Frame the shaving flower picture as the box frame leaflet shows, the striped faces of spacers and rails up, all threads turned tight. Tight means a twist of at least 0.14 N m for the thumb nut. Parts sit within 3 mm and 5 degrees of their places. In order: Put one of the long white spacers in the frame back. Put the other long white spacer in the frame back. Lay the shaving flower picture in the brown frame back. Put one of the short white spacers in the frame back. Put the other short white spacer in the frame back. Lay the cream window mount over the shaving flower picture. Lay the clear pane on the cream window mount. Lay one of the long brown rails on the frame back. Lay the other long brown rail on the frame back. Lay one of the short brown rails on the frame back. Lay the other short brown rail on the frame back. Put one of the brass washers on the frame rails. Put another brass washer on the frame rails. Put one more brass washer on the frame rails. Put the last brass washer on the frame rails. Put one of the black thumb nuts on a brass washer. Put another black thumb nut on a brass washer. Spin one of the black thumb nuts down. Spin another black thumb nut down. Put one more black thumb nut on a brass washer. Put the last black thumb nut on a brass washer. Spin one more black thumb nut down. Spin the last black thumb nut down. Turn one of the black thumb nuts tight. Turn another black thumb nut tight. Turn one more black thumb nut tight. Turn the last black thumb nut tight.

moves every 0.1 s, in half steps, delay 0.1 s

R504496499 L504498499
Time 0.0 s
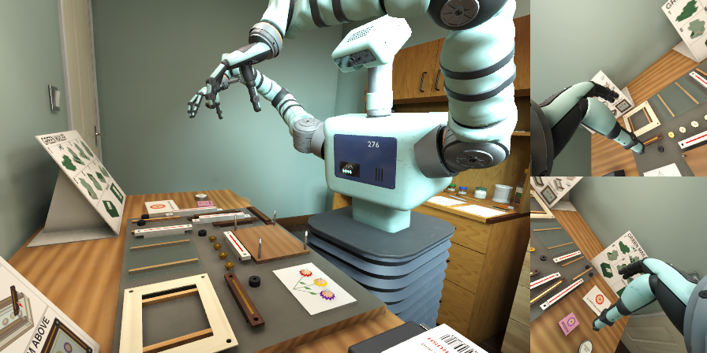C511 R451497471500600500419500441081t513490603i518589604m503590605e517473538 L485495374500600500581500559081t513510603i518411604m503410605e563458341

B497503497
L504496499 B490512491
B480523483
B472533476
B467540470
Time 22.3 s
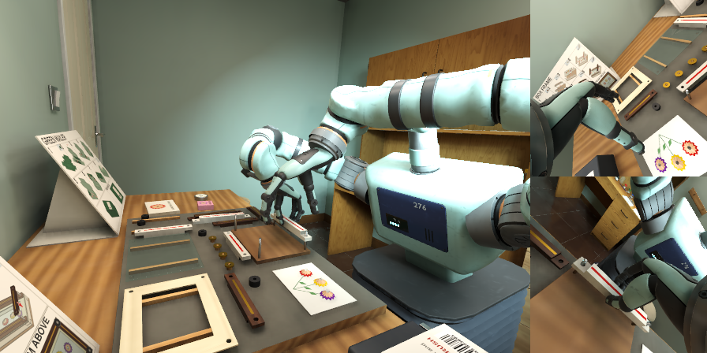C511 R517566414501600500591499542015t512525604i517552605m503553605e504514473 L512540355500600500590500543081t513510603i518411604m503410605e587493312

R502524502t502515495
R504516501
R504506499
R502500500
hold
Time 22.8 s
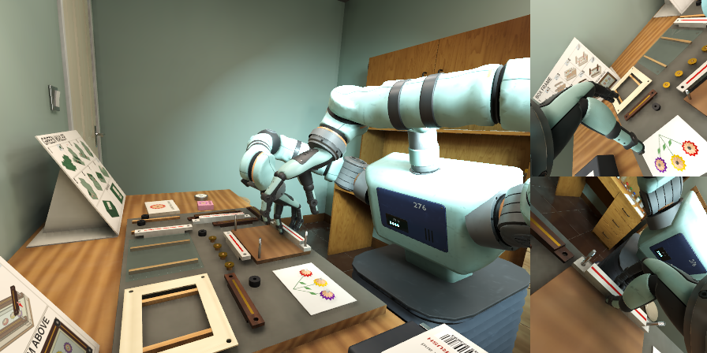C511 R517571414501600500591499542015t513525604i517553605m503553605e503517472 L512540355500600500590500543081t513510603i518411604m503410605e587493312

hold
Rt501511497i500493498m500496499
Rt500504499i500497499m500499499
Rt500499500i500501500m500501500
Rt500499500i500501500m500501500
Rt500498500i500502500m500502500
R500494502t500498500i500502500m500503500
R493486505t500497500i500503500m500504500
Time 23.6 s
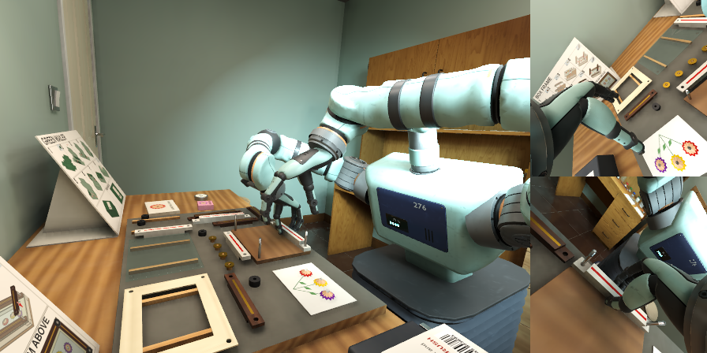C511 R517571414501600500591499542020t512523604i517555605m503555605e503517473 L512540355500600500590500543081t513510603i518411604m503410605e587493312

R483474509
R464458514
R445448522
R424444530i500501500
R411444536i500501500
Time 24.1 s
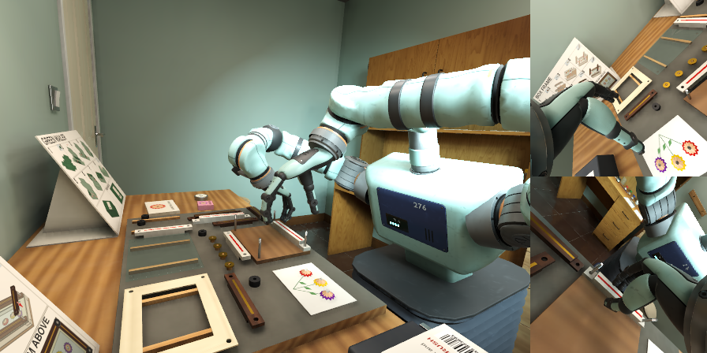C511 R509563418501600500591499542025t512520604i517558605m503559605e505512475 L512539355500600500590500543081t513510603i518411604m503410605e587493312

R411452536
R420462532501498504500
R437470525
R456478518
R479488508500488502500
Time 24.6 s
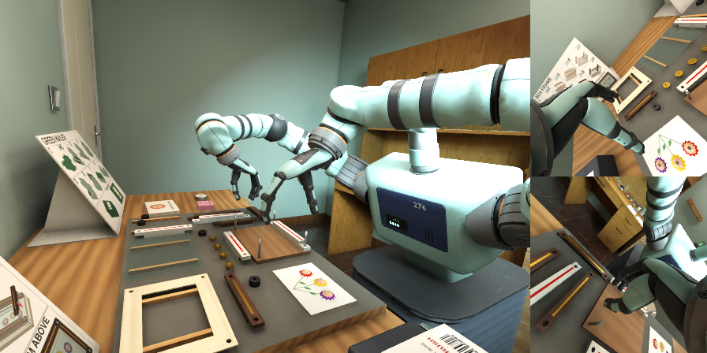C511 R485551427501600499591500542026t512520604i517559605m503559605e509502471 L512540355500600500590500543081t513510603i518411604m503410605e587493312

R496494503500476502500
R502498500502460502500
R502498500500446502500
R504496499500440502500
R504496501500436502500
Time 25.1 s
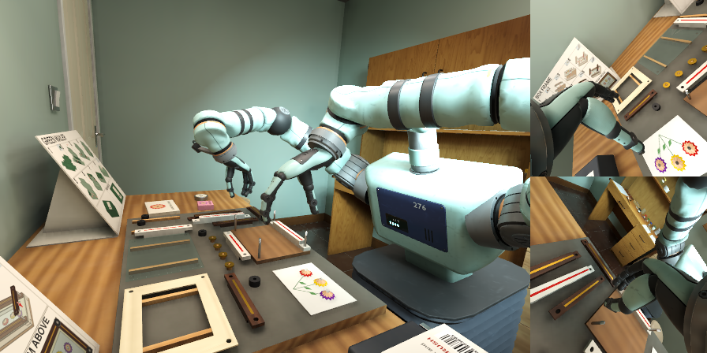C511 R483551428500600499574500567026t512520604i517559605m503559605e512498467 L512540355500600500590500543081t513510603i518411604m503410605e587493312

R504496501500434500500
R502496500500434500500
R502498500500434502500
R502498502500434502500
R502496502500434500500
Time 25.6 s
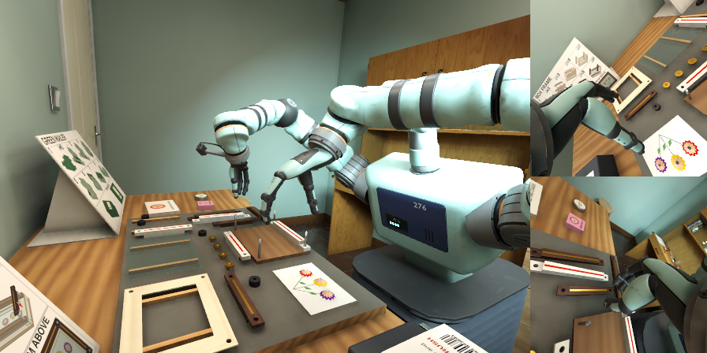C511 R483551427500600500520500598026t512520604i517559605m503559605e516491466 L512540355500600500590500543081t513510603i518411604m503410605e587493312

R504496499500434500500
R504496499500434500500
R502496502500436500500e496510537
R502496502500440502500
R500498502500444502500
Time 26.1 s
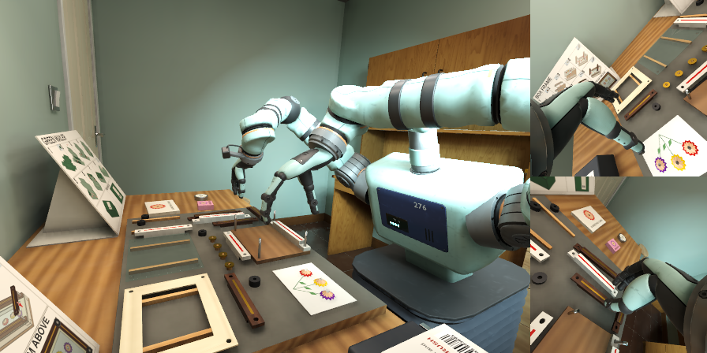C511 R483551427500600500457500591026t512520604i517559605m503559605e518490474 L512539355500600501590500543081t513510603i518411604m503410605e587493312

R502498500500454500500
R502496500498468500500
R502496500498484500500
hold
hold
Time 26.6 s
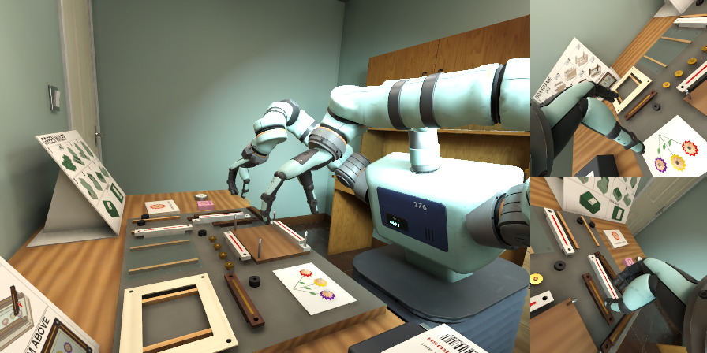C511 R483551428500600500427500569026t512520604i517559605m503559605e519491482 L512540355500600500590500543081t513510603i518411604m503410605e587493312

hold
B507493499
B518483498
B527475497
B529473497
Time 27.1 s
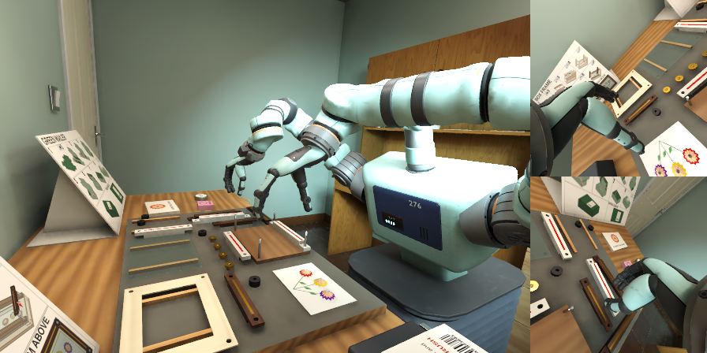C511 R478550429499600500428499569026t512520604i517559605m503559605e515491484 L507539357500600501590500543081t513510603i518411604m503410605e582493313

B524478497
B513488498
hold
hold
hold
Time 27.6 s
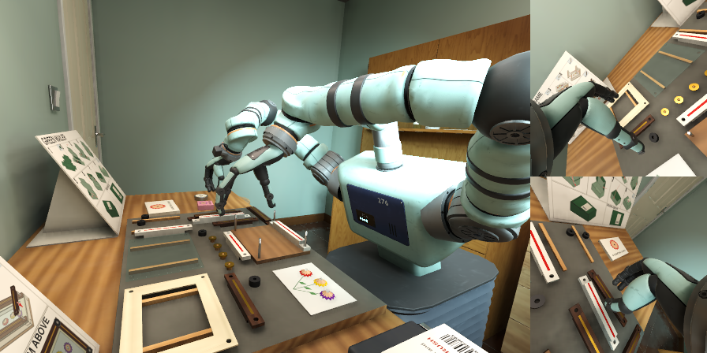C511 R467550434499600499428500570026t512520604i517559605m503559605e503490489 L495539362500600500591500542081t513510603i518411604m503410605e569493317

hold
hold
hold
hold
R508492501
